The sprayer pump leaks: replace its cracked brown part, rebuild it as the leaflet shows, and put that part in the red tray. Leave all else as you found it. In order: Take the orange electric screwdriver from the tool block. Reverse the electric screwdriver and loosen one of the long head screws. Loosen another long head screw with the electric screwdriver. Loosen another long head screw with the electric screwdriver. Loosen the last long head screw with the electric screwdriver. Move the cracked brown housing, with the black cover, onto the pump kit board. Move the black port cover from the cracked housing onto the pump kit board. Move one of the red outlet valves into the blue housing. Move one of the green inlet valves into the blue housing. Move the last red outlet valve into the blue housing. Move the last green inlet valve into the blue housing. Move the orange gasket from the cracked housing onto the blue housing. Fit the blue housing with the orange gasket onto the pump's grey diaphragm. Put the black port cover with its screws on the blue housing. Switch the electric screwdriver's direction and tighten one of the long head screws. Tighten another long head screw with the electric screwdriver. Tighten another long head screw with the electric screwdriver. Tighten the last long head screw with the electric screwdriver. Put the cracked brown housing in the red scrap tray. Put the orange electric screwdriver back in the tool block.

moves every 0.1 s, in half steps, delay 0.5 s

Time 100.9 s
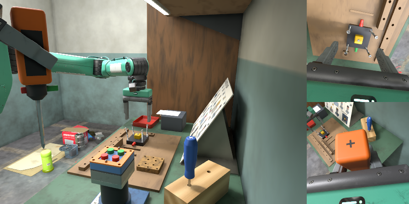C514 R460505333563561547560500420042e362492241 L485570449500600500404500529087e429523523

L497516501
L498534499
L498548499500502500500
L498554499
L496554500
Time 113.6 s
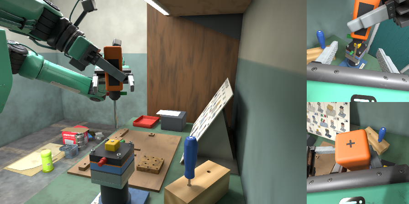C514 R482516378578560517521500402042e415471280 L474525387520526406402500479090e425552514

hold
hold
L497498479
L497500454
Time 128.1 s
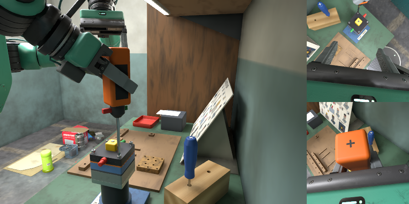C514 R488517350564560548560500420042e392486253 L470505383512589456403501474090e448502486

hold
hold
hold
hold
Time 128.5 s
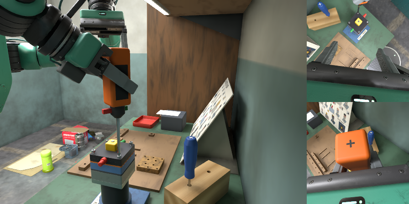C514 R489517349564560548560500420042e392486253 L470505383512589456403501474090e448502486

R500512504
hold
hold
R499512502
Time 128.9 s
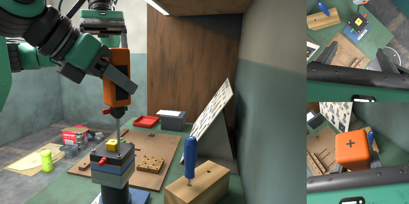C514 R489518349564560548560500420042e392486253 L470505383512589456403501474090e448502486

hold
hold
hold
hold
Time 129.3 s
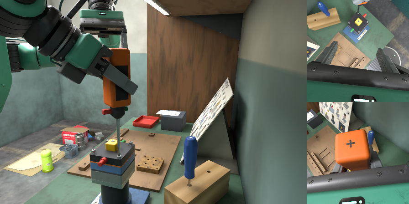C514 R489518350564560548560500420042e392486253 L470505383512589456403501474090e448502486

R499512502
hold
hold
hold
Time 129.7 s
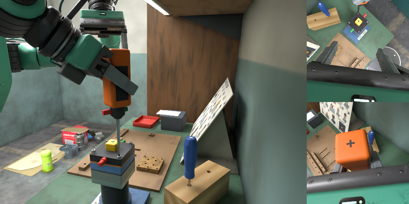C514 R489518350564560548561500421042e392486253 L470505383512589456403501474090e448502486

hold
R500498500
R497484501
R488474503
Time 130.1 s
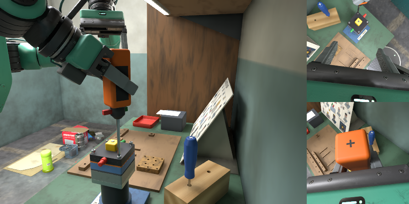C514 R489518350563560549562500421042e392486253 L470505383512589456403501474090e448502486

R470464508
R442460515
R424476522502502501500
R439492518501500498500
R461496513e489496495
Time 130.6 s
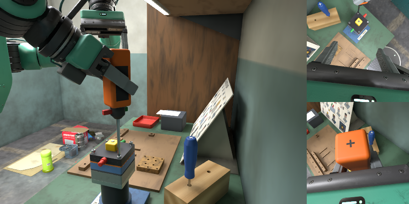C514 R489518350563560549561500421042e392487253 L470505383512589456403500474090e448502486

R481498507e496492500
hold
hold
hold
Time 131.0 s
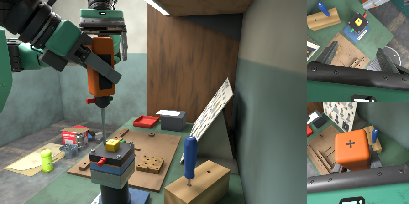C514 R479513352565559548560500420042e387485251 L469505383513589456403501474090e448502486

R496508505
R495518506
R495518506
R497514503
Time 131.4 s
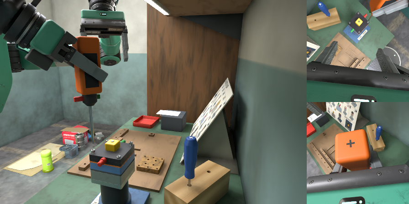C514 R474513353564559548560500420042e385484250 L470505383512589456403500474090e448502486

R497514503
R497512503
R498512504
hold
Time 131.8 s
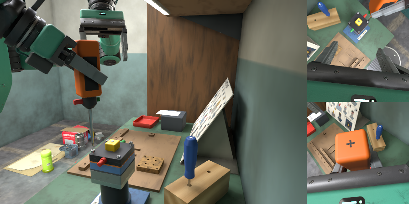C514 R473515354565559548560500420042e386485250 L470505383512589456403501474090e448502486

hold
hold
hold
R498510504502500501500
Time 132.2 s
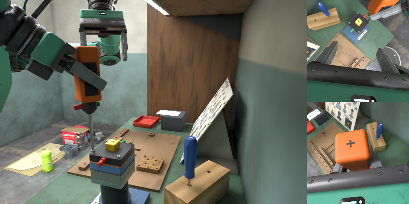C514 R473517354565559548560499420042e386486250 L469505383512589456403501474090e448502486

hold
hold
hold
R500510504
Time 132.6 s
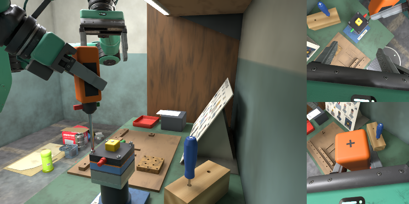C514 R473517354565559548560499420042e386486250 L470505383512589456403501474090e448502486

hold
hold
hold
R498510504
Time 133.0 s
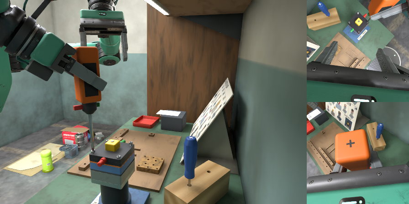C514 R473517354565559548560499420042e386486250 L470505383512589456403501474090e448502486

hold
hold
R500512504
hold
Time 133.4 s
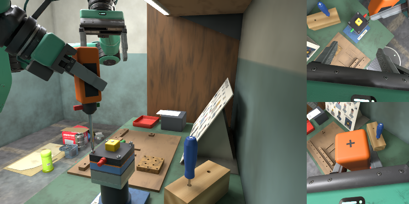C514 R473517354565559548560499420042e386486250 L470505383512589456403501474090e448502486

R501510503
hold
hold
R498510504
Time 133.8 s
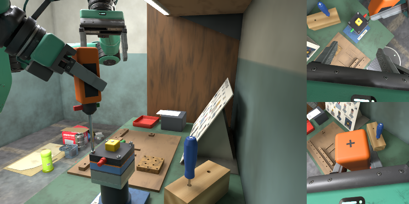C514 R473517354565559548560499420042e386486250 L470505383512589456403501474090e448502486

hold
hold
R500510504
hold
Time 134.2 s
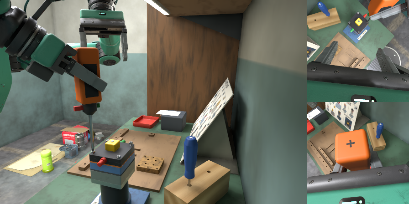C514 R473517354565559548560499420042e386486250 L470505383512589456403501474090e448502486

R500510504
hold
hold
R498510504
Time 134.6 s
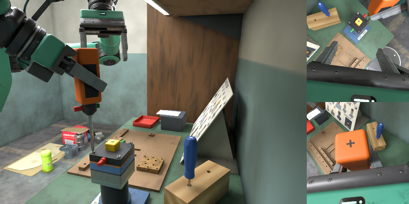C514 R473518354565559548560499420042e386486250 L470505383512589456403501474090e448502486

R498510504
hold
hold
hold
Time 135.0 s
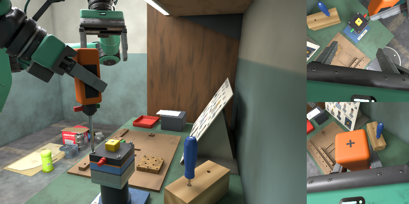C514 R473518354565559548560499420042e386486250 L470505383512589456403501474090e448502486

hold
R499510502
hold
hold
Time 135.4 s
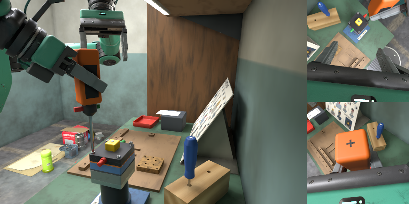C514 R473518354565559548561499421042e386487250 L470505383512589456403501474090e448502486

R500496500
R500482500
R502462501
R508444506
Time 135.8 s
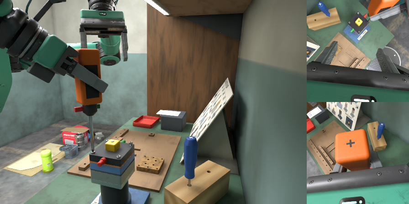C514 R473518354564559549562499421042e386486250 L470505383512589456403501474090e448502486

R528436520
R550470534
R570494539e563482544
R572508535e559488544
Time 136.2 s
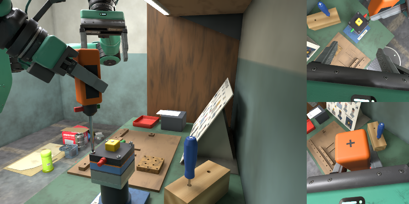C514 R473518354564559549561500421042e386487250 L470505383512589456403500474090e448502486

R552516526
R526518516
R507508508
R498500504
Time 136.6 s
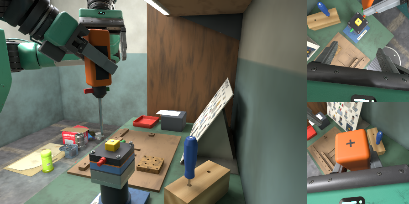C514 R480509358565559548560500420042e392482255 L469505383513589456403501474090e448502487

hold
R497500501
hold
hold
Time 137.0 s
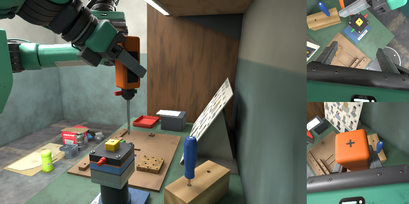C514 R492512363564559548560500420042e401481262 L470505383512589456403500474090e448502486

hold
R496496500
hold
hold
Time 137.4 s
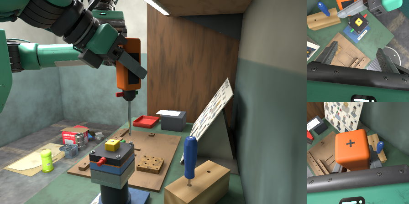C514 R493512364565559548560500420042e402481262 L470505383512589456403501474090e448502486

hold
R498508504
R499518506
R498518505
R497514501
R497514501
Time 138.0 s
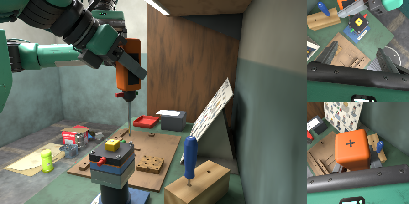C514 R493513363565559548560500420042e402481262 L470505383512589456403501474090e448502486

R498512504
R499514502
hold
hold
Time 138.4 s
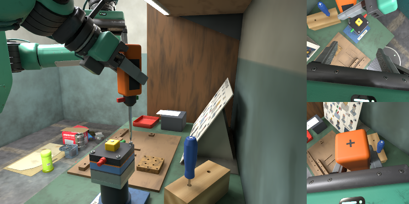C514 R493516364565559548560500420042e403483262 L470505383512589456403501474090e448502486

hold
hold
hold
hold
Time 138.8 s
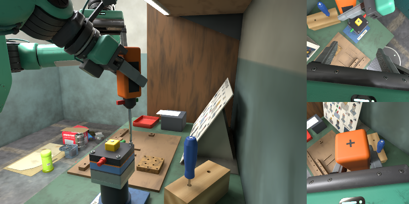C514 R493517364565559548560499420042e403484262 L469505383512589456403501474090e448502486

R499512502
hold
R499512502
hold
